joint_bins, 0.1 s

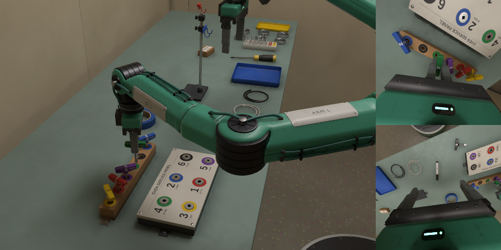R joints 112 12 -89 82 -70 98 -109, 578 24 326, 0 0 -100, 0 100 0, 110. L joints 85 41 -83 67 85 -92 53, 732 358 110, 0 0 -100, -45 89 0, 12. Torso joints 593. Camera 207 1140 760, 36 -77 -53, -91 -42 0

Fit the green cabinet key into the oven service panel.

128 128 128 128 128 128 128 255 130 138 125 147 131 128 139 0 127
